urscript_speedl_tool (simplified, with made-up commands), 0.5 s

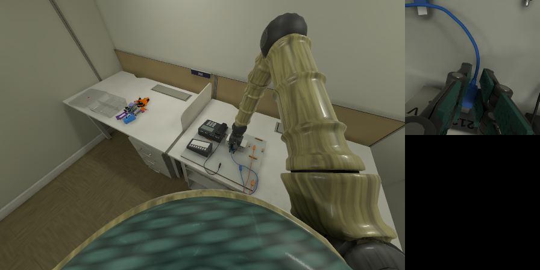R 222 828 550, 0 100 -2, -88 1 47, 15. Camera 898, 0 77 64, 100 0 0

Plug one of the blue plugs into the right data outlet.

speedl(in_tool([-0.014, 0.000, 0.003, 0.00, 0.00, 0.00]), a=5)
rq_move(238)
